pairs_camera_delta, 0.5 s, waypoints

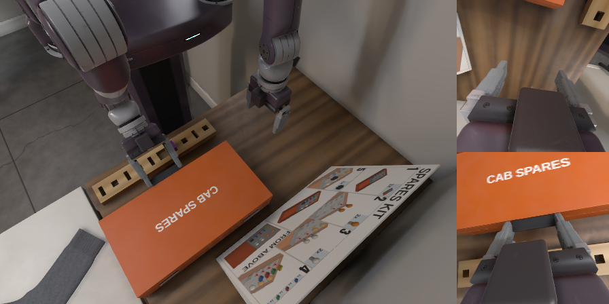R -171 52 695, 45 83 32, -80 53 -28, 80. L 97 -99 711, -1 48 88, -62 -69 37, 94. Base. Camera 710, 0 -48 -88

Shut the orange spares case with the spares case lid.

R: position x=+0 y=+0 z=+1 grip=+14 | L: position x=+0 y=+0 z=+0 | base forward=+0 left=+0 turn_left=+0.0
